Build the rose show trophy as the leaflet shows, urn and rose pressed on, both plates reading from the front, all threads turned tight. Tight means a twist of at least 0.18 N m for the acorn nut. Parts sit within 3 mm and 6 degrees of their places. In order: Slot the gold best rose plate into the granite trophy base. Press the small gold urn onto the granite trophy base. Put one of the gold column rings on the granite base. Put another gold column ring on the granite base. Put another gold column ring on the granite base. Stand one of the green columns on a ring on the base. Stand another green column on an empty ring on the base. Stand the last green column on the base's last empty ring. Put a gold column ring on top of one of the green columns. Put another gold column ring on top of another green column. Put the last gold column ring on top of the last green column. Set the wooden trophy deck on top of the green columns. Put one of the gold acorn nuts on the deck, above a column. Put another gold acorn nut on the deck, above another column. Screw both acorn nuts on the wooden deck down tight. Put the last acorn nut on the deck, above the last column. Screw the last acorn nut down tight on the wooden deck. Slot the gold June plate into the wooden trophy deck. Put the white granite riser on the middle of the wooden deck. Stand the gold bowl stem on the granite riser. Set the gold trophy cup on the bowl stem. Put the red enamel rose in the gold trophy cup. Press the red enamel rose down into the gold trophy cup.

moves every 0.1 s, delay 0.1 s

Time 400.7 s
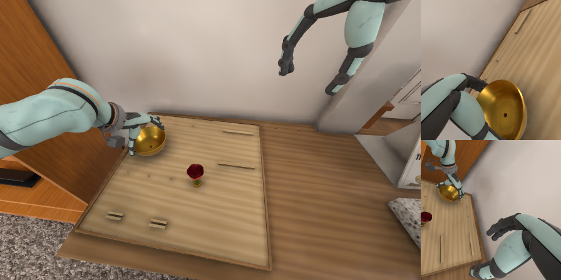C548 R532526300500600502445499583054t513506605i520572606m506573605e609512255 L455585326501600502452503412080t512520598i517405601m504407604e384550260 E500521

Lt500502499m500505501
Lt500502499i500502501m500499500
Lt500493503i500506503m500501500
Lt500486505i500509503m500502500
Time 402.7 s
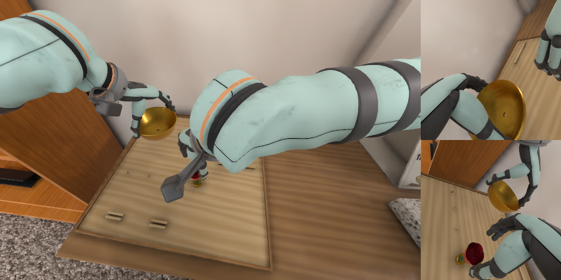C548 R491571295500600500448500586054t513506605i520573606m506573605e578522280 L467563320501600502445502416080t513516600i518405601m504409604e391539266 E500521

R501498499
R501498499500501500500
hold
hold
R501507499t500504500i500496500m500495500
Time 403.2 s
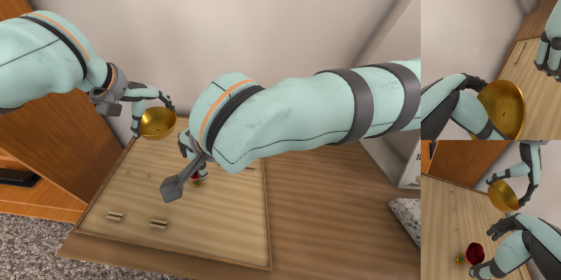C548 R491571295500600500449500586054t513506605i520573606m506573605e578523280 L467563320501600502445502416080t513516600i518405601m504409604e391540266 E500521

R501515499
R500517499t500504500i500496500m500495500 Lt499490502i499513504m501508501
R500516499t500504500i500496500m500495500
R501509498t500504500i500495500m500495500
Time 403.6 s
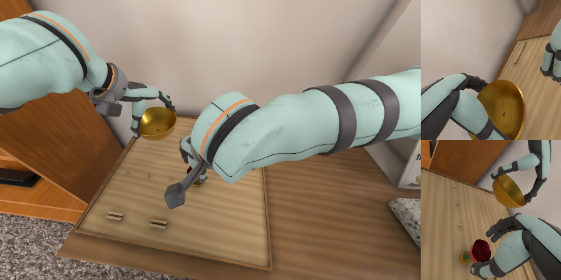C548 R491576295500600500449500586047t513509605i520569606m506568605e578526281 L467563320501600502445502416080t513516600i518405601m504409604e391540266 E500521

R501502498t500504500i500495500m500495500
Rt500504500i500495500m500495500
Rt500504500i500494500m500495500
Rt500504500i500494500m500495500
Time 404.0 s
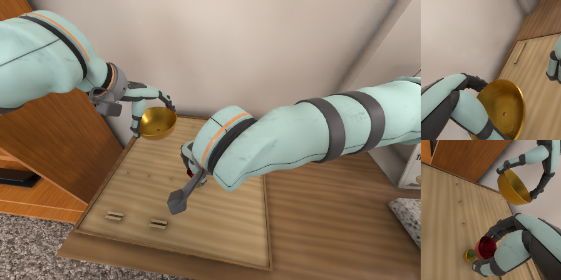C548 R491579295500600500449500586037t513513605i520563606m505562605e578528282 L467563320501600502445502416080t513515600i518405601m504409604e391540266 E500521

Rt500505500i500494500m500495500
Rt500505500i500494500m500495500
Rt500502500i500498500m500499500
Rt500509498i499495499m500497499
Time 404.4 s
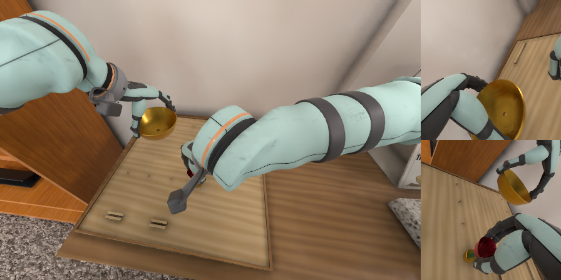C548 R491579295500600500449500586029t513516605i520558606m505557605e578528282 L467563320501600502445502416080t513515600i518405601m504409604e391540266 E500521

R501496499t501517496i499492498m500494498
R502486500t502521494i499490496m499492496 Lt498492502i499514504m500509501
R506474502t502519495
R517465507t502520494i498487496m499489496
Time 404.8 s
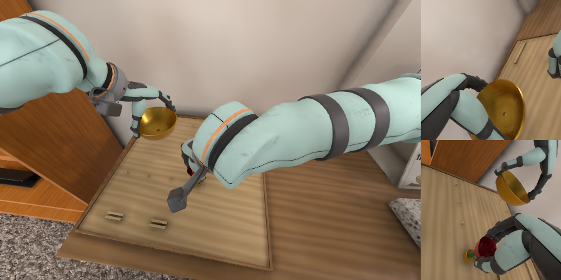C548 R491577295500600500449500586026t513518605i520557606m505557605e578526281 L467563320501600502445502416080t513516600i518405601m504409604e391540266 E500521

R528462512500501500500m500490497
R534462515500502500500i498488497
R535461516
R534462515500501500500
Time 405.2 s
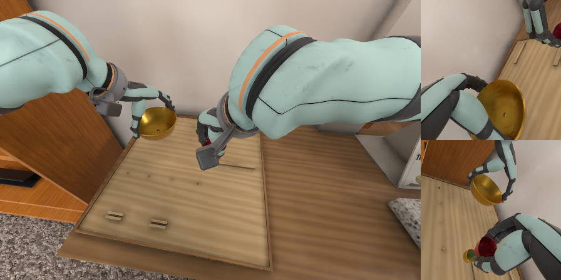C548 R502561301500600500450500587025t513518604i520556605m505556605e589520275 L467563320501600502445502416080t513516600i518406601m504410604e391540266 E500521

R534462515500502500500
R534461516
R534462516500501499500
R534463516500502499500
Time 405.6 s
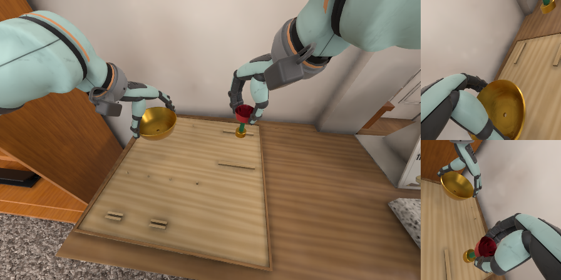C548 R517545308499600500452500588025t513518604i520556605m505556605e599516267 L467563320501600502445502416080t513516600i518406601m504410604e390540266 E500521

R534462515
R534462515500502500500
R532463515
R527469512
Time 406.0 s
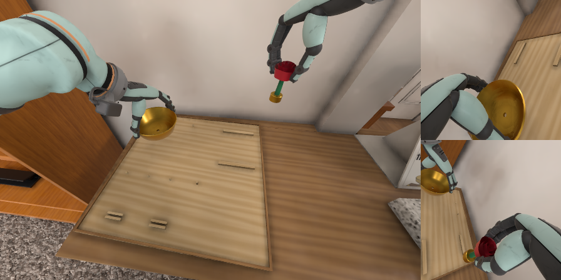C548 R533528316500600499454500589025t513518604i520556605m505556605e604513261 L467563320501600502445502416080t513516600i518406601m504410604e390540266 E500521

R520476509501501499500
R511486504
R503495500
R500498499
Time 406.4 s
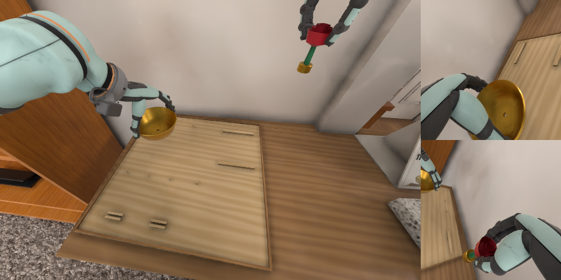C548 R542518320500600500455500589025t513518604i520556605m505556605e603511260 L467563320501600502445502416080t513516600i518406601m504410604e390540266 E500521

hold
hold
B499494493
B496483479
B493472465
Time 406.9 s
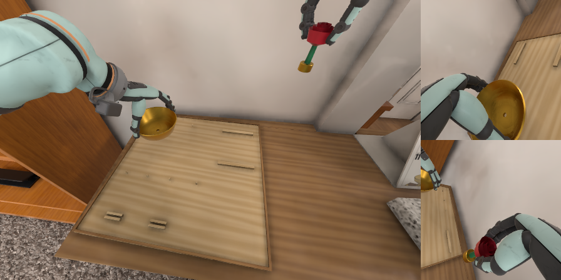C548 R542518320501600500455500589025t513518604i520556605m505556605e605511260 L467563320502600502445502416080t513516600i518406601m504410604e392540266 E500521

B491462453
B489454442
R502498498500500501500 B487448435
B486445431
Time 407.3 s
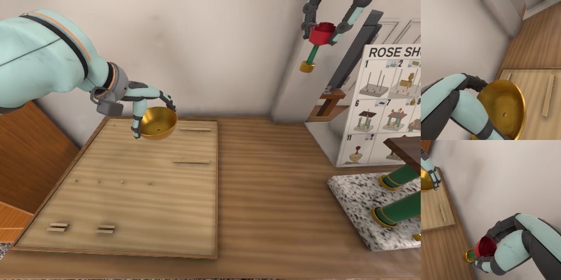C548 R542518320500600500455500589025t513518604i520556605m505556605e604511259 L467563320501600502445502417080t512516600i518406601m504410604e391539266 E500521

B485444430
B485446431
B487450437
Lt499492502i500513504m499509502 B490457446
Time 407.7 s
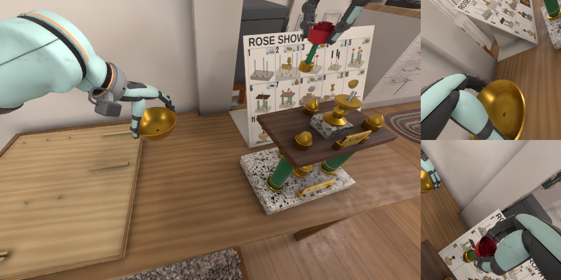C548 R542518320499600500455500589025t513518604i520556605m505556605e603511259 L467563320501600502445502416080t512516600i518406601m504410604e390539265 E500521

B492465457
B494476470
B497488485
hold
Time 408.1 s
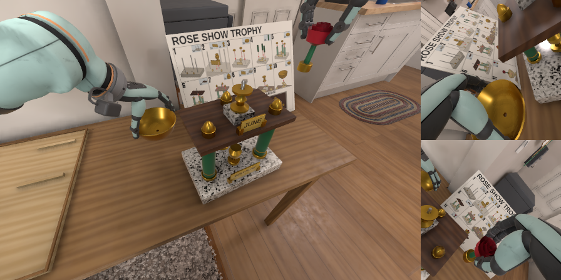C548 R541519320499600500455500589025t513518604i520556605m505556605e602511260 L466563320500600502445502416080t513516600i518406601m503410605e388540266 E500521

hold
hold
hold
hold
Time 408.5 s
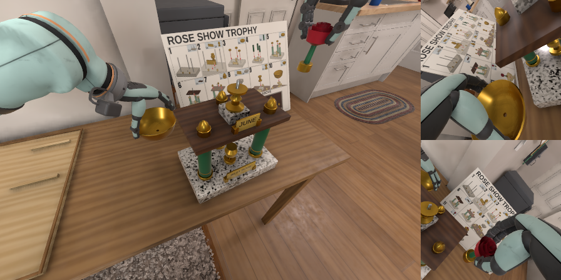C548 R542518320500600500455500589025t513518604i520556605m505556605e604511260 L467564320501600502445502416080t513517600i518406601m503410605e391540266 E500521

hold
hold
R499499499
hold
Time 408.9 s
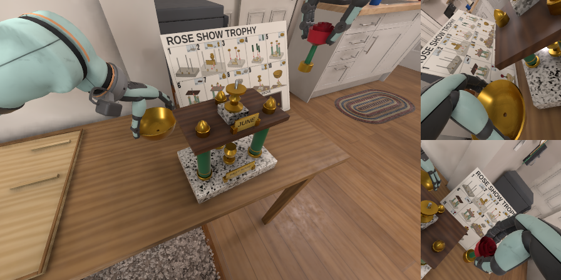C548 R542518320500600500455500589025t513518604i520556605m505556605e604511260 L467563320501600502445502416080t513517600i518406601m503410605e390540266 E500521

hold
L500490499
L500478499
L503465498
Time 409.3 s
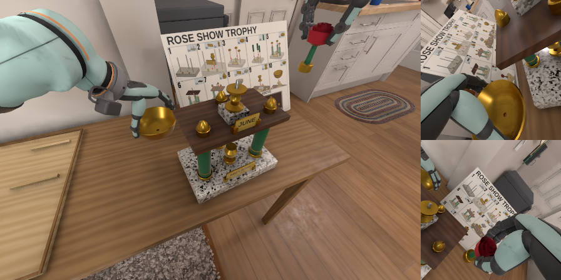C548 R542518320500600500455500589025t513518604i520556605m505556605e604511260 L467562320501600502445502416080t513517600i518406601m503410605e391539266 E500521

L508454497
L517453495
L529458493i499514504m501508501
L538465492500500499500
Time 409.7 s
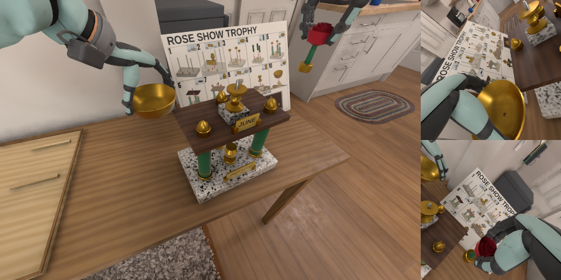C548 R542518320500600500455500589025t513518604i520556605m505556605e604511260 L471545319501600502445502416080t513517600i518406601m503410605e396530269 E500521

Rt501520495i498488497 L542471490
L544473489500500499500
L545474490
L544474490500500499500
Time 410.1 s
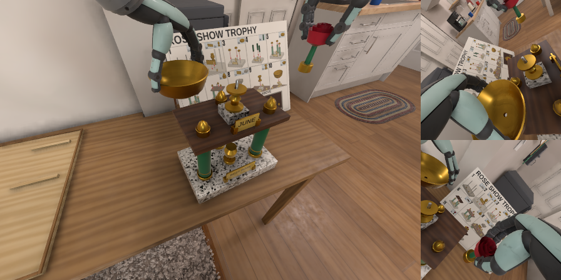C548 R542519320500600500455500589026t513518604i520556606m505556605e603511260 L489531316502600501445502416080t513517600i517406601m504410605e411519274 E500521

L543474489
L536482491
L526494493
L514500496
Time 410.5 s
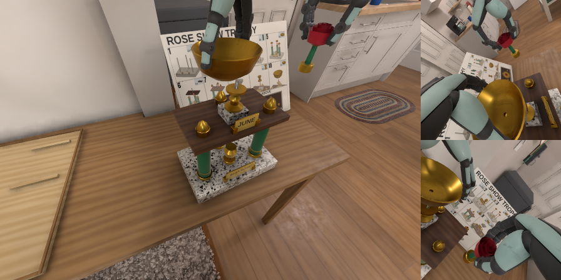C548 R542519320500600500455500589026t513518604i520556606m505556605e603511260 L508522312502600500445501416080t513517600i518406601m504410605e428510276 E500521

hold
hold
L498498498500500499500
L499498498
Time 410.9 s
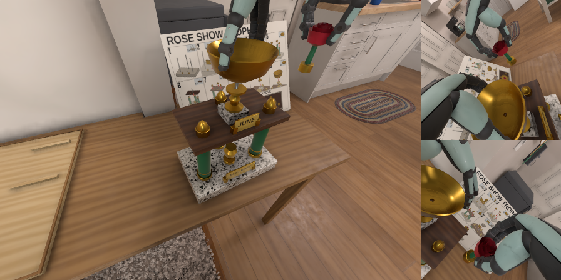C548 R542519320500600500455500589026t513518604i520556606m505556605e603511260 L512522311502600500445502416080t513517600i517406601m504410605e431510276 E500521

L499499499
L499501500
L499503499
L499503498
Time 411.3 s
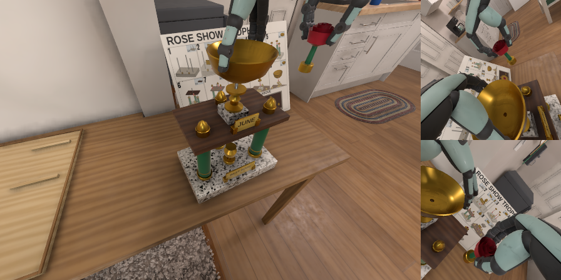C548 R542519320500600500455500589026t513518604i520556606m505556605e603511260 L511523312503600500445502416080t513517600i517406601m504410605e431510277 E500521

L499503499
L499503499
L499503499
L499504499
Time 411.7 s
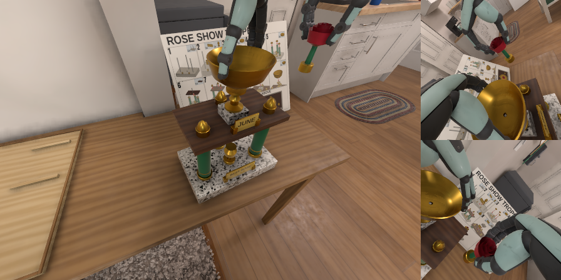C548 R542518320500600500455500589026t513518604i520556606m505556605e603511260 L511525312503600500445502416080t513517600i517406601m504410605e430511277 E500521

L499504499
L499503499
L499501498
hold
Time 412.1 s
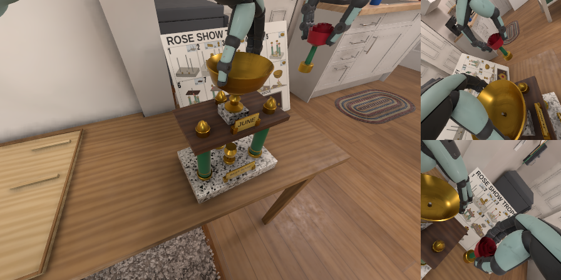C548 R542519320500600500455500589026t513518604i520556606m505556605e603511260 L511528312503600500445502416080t513517600i517406601m504410605e430513278 E500521

hold
L499499499t498492502i500513504
Lt499496501i500506502m500504500
Lt500501500i499500500m500499500
Lt500501499i500499499
Lt500501499i500499499m500499499
Lt498501499i500498499m500498499
Lt500503499i500497498m500497498
Lt500508494i500492494m500488492
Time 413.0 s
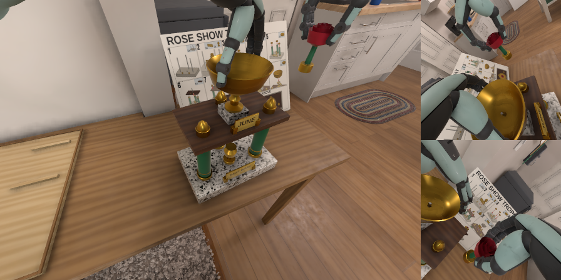C548 R542519320500600500455500589026t513518604i520556606m505556605e603511260 L511528312503600500445502416080t513519599i518403600m504408604e430513278 E500521

R499496498 L499496498t500507496i500494496m500490493
R498487498 L499486498t499503497i500497498
R496477498 L496477497t500501499
R487470495 L481480490
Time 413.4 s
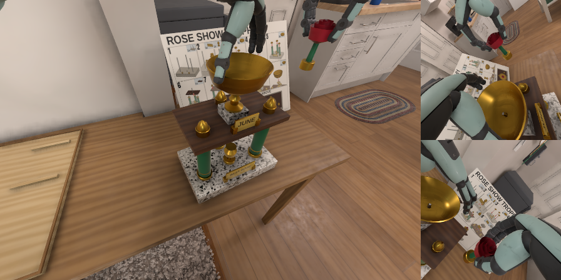C548 R542516320500600500455500589026t513518604i520556606m505556605e602510260 L511526311503600500445502416080t512525595i518397595m504397597e430511277 E500521

R476468492 L464488482
R464476490 L455493478
R457487488500500499500 L454496478499500500500
R456495488 L455497478
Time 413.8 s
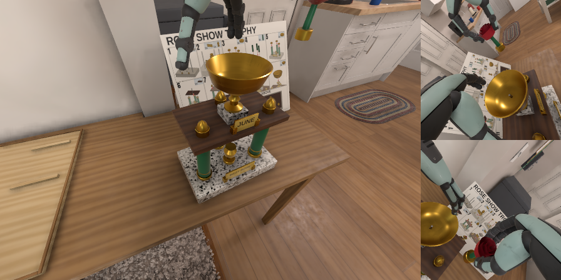C548 R532505318500600500455500589026t513518604i520556606m505556605e593502262 L498520305504600501445503416080t512525595i518397596m504397597e418509273 E500521

R458502488 L455497478
R466514489499501500500 L455497477
R475525491 L456498477e465510478
R487526495500500501500 L456497478
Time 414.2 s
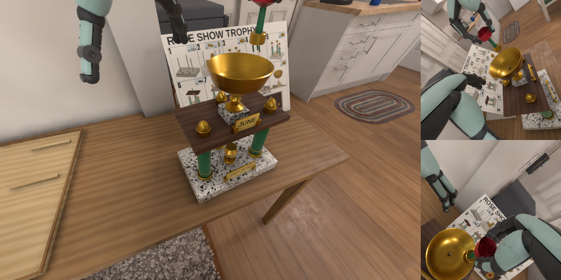C548 R514507313501600499456502590026t513518604i520556606m505556605e583499265 L479519296504600501445503416080t512525595i518397596m504397597e400510263 E500521

R496522498 L456497478
R500512499 L456497477
L457497478
L465497481
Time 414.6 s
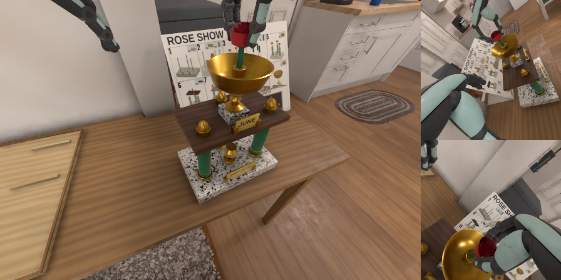C548 R510517312500600499456501590026t513518604i520556606m505556605e585502267 L459519286504600501445503416080t512525595i518397596m504397597e384515248 E500521

L474498486
R502499499 L486498493
hold
hold
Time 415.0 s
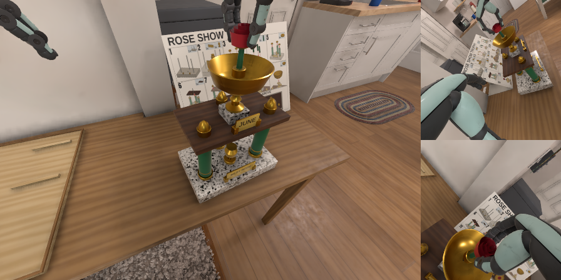C548 R511517312500600499456501590026t513518604i520556606m505556605e585503268 L447519281504600500445502416080t512525595i518397596m504397597e377517237 E500521

hold
hold
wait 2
R502498499 L502498499
hold
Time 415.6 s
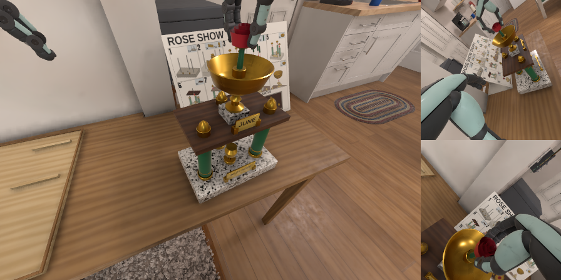C548 R511517312500600499456501590026t513518604i520556606m505556605e585502267 L447519281503600500445502416080t512525595i518397596m504397597e377517237 E500521

hold
L501499498
hold
R501499498
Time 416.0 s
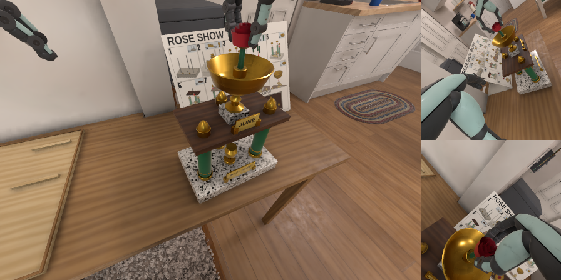C548 R511517312500600499456501590026t513518604i520556606m505556605e585503267 L447519281503600500445502416080t512525595i518397596m504397597e377517237 E500521

R501502498
R500503499
R500503499
R501504499500500501500
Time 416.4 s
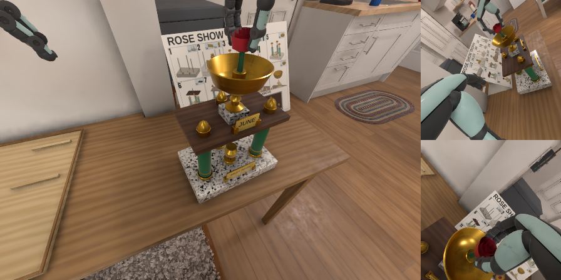C548 R511518312500600499456501590026t513518604i520556606m505556605e586503267 L447519281503600500445502416080t512525595i518397596m504397597e377517237 E500521

R501504499
R501503498 L501498499
R501503498
R500502499499500500500
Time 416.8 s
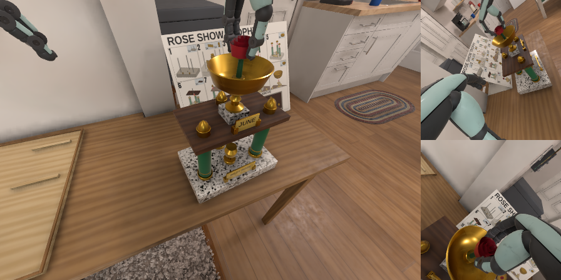C548 R511521312499600499456501590026t513518604i520556606m505556605e587504268 L447519281503600500445502416080t512525595i518397596m504397597e377517237 E500521

hold
R501500499
hold
hold
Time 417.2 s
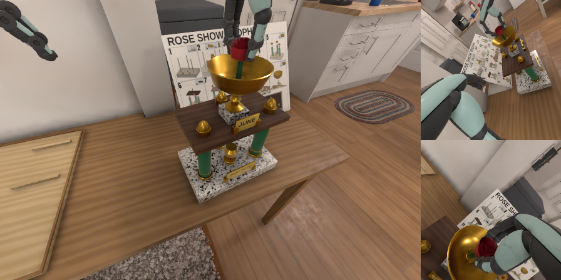C548 R511521312499600498456502590026t513518604i520556606m505556605e587505268 L447519281503600500445502416080t512525595i518397596m504397597e377517238 E500521

R501499499t500511498i499494498m500495498
Rt500501500i500499500m500499500
Rt500499500i500501500m500501500
R501498498t500499500i500502500m500502500
R501493498t500499500i500502500m500503500
R501487499t500498500i500503500m500503500
R500485499t500493500i500509500m500508500
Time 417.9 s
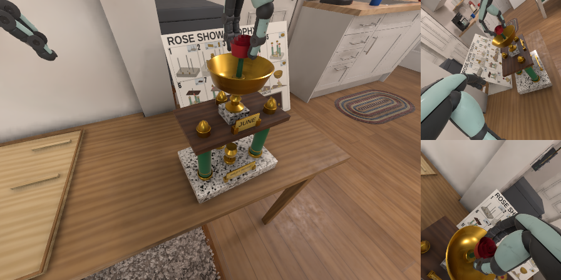C548 R511520312500600497456502590031t512515605i520559606m505559605e586504268 L447519281503600500445502416080t512525595i518397596m504397597e377517237 E500521

R500485498t500493499
R501491498t500497499
R501496499t500501500i500501499
hold
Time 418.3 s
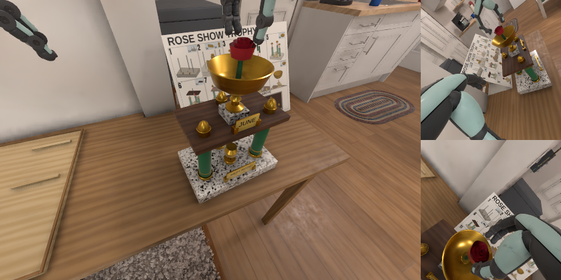C548 R511515312500600497456502590044t512510604i520567606m505566605e585502267 L447519281503600500445502416080t512525595i518397596m504397597e377517237 E500521

hold
Rt500504500i500497500m500497500
Rt500509500i500492500m500492500
Rt500512500i500488500m500488500
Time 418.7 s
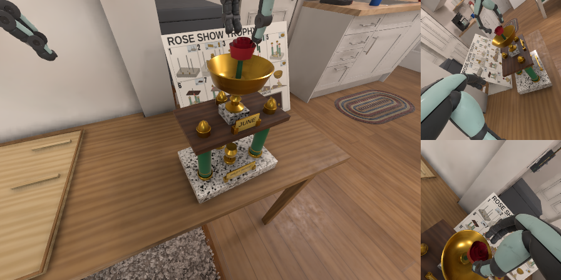C548 R511515312499600498456502590040t513513605i520565605m505565605e585502267 L447519281503600500445502416080t512525595i518397596m504397597e377517237 E500521

Rt500512500i500489500m500490500
Rt500504499i500499500m500498499
Rt500501500i500499500m500499500
hold
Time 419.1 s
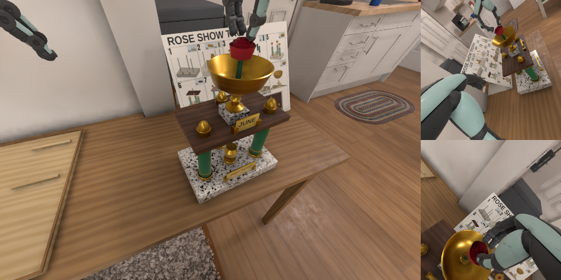C548 R511515312499600498456502590019t513524604i520556605m505555605e585502267 L447519281503600500445502416080t512525595i518397596m504397597e377517237 E500521

Rt501507498i499495499m500496499
Rt500501500i500498500m500498500
R501499499t500503500i500499500m500499500
R501502499t501508498i500497499m500497499
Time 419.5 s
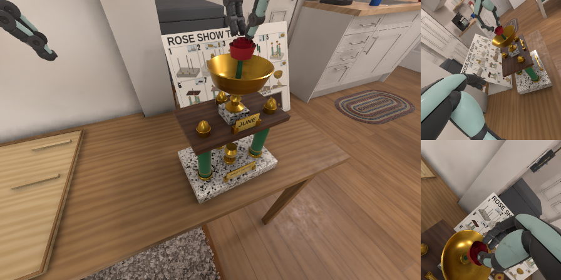C548 R511515312499600498456502590014t513526604i520553605m505553605e585502267 L447519281503600500445502416080t512525595i518397596m504397597e377517237 E500521

R501504498t500499500i500501500m501500500
R501505498t500505498i500497499m500497499
R500506499t500502500i500499500
R500507499
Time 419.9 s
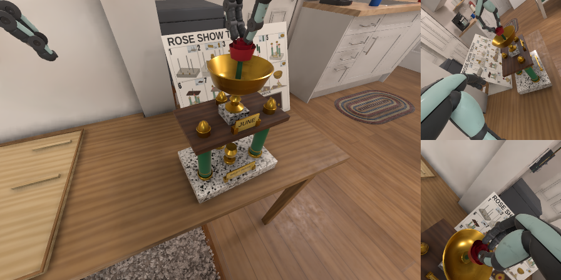C548 R511517312499600498456501590011t513528603i520551604m505551604e585503267 L447519281503600500445502416080t512525595i518397596m504397597e377517238 E500521

R500508500
hold
hold
R501508500
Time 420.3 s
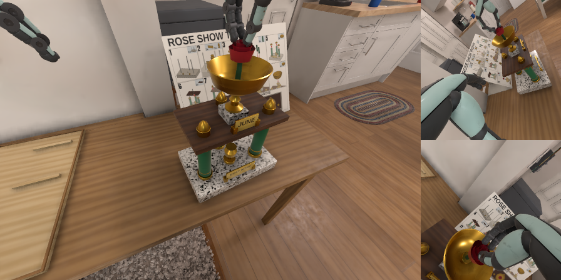C547 R511517312499600498456501590010t513528604i520551604m505551603e585503268 L447519281503600500445502416080t512525595i518397596m504397597e377518238 E500521

hold
R500508500
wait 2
R500501501t500501499i500501500m500500501
R500495502t500494501i500507501m501506502
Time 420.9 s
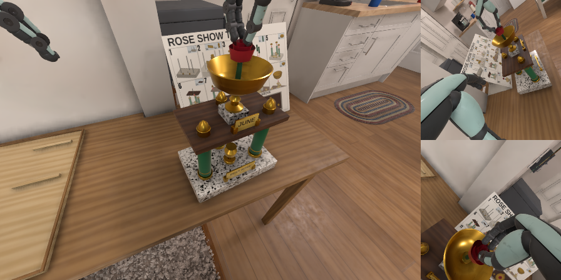C547 R511517312499600498456502590010t513528604i520551604m505551604e585503268 L447519281503600500445502416080t512525595i518397596m504397597e377517238 E500521

R500494501t500486501i500514501m501513502
Rt500484501i500515501m500515501
Ri500510500
R501499497
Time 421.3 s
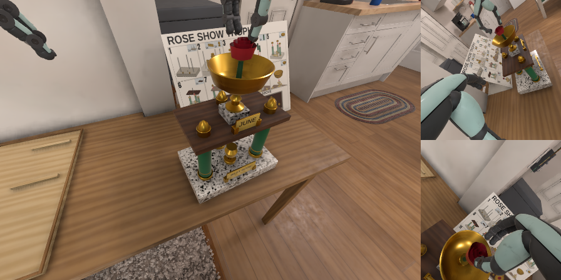C548 R511515312500600497456502590037t513515605i520565606m505564606e584502267 L447518281503600500445502416080t512525595i518397596m504397597e377517237 E500521

R501505499500500501500
R501510500
R501512499
R501511499
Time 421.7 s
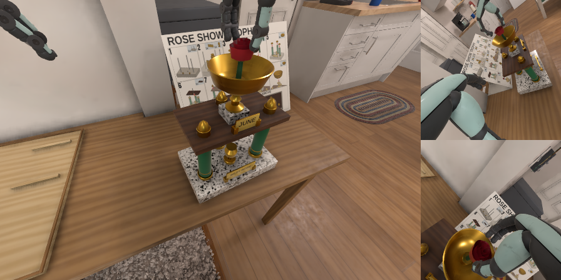C548 R511519312499600498456502590043t513512604i520567605m505567605e586503268 L447519281503600500445502416080t512525595i518397596m504397597e377517237 E500521

R501506499
hold
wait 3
R501500499
hold
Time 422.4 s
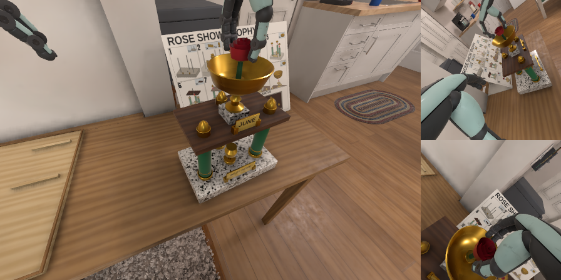C548 R511521312499600498456502590043t513511604i520567605m505567605e587505268 L447519281503600500445502416080t512525595i518397596m504397597e377517237 E500521

hold
hold
Rt500506500i500495500m500495500
hold
Ri500495500m500495500
